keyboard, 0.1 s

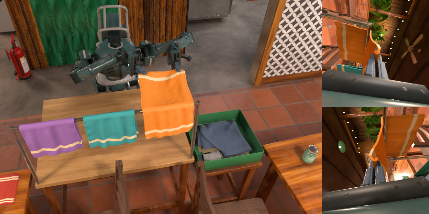R -73 949 1233, 61 1 -79, -12 99 -8, 4. L 105 956 1269, 10 1 -100, -4 -100 -1, 5. Base. Camera 2242, 1 69 72, 100 -1 0

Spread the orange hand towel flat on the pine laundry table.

R> a1 r13 w4 i1 l1 x4 L> a1 r13 w4 x5
